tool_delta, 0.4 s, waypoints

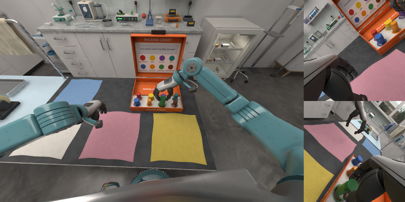R 59 430 354, -2 100 -1, -100 -2 7, 27, tips 15 24 125, 22 65 126, 4 67 125. L -233 422 231, 0 100 1, 7 1 -100, 50, tips 15 -14 124, 21 -79 125, 4 -79 125. Base. Head -8 52. Camera 525, 0 79 62, 100 0 0

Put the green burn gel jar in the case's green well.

R500499510500500500486t502514497i499490497m500497499 L500500499500500500501t500499500i499500500m500500500 B500500500
